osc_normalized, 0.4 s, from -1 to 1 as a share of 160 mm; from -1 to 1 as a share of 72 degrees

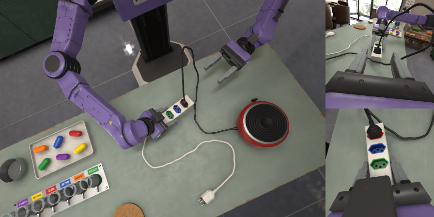R 566 -156 831, -16 69 -71, 97 24 0, 52. L 515 50 927, 25 -96 -13, -97 -25 2, 58. Camera 729 -184 1519, -28 2 -96, 41 91 -10

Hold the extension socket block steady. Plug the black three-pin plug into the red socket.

[0.000, 0.000, 0.000, 0.000, 0.000, 0.000, 0.11, -0.010, 0.040, 0.034, 0.000, 0.000, 0.000, -0.23]
